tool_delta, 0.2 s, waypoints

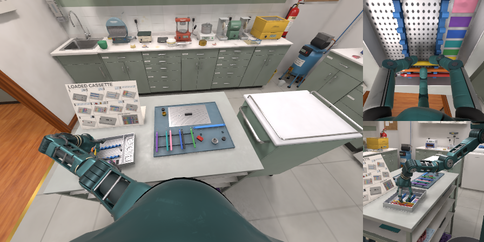R -500 658 289, -9 100 -2, -31 -5 -95, 27, tips 0 -23 153, 20 11 153, -16 9 153. Base. Camera 693, 0 78 63, 100 0 0

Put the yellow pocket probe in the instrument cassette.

R502499500500500500502t500500500i501501500m498502500 B500500500
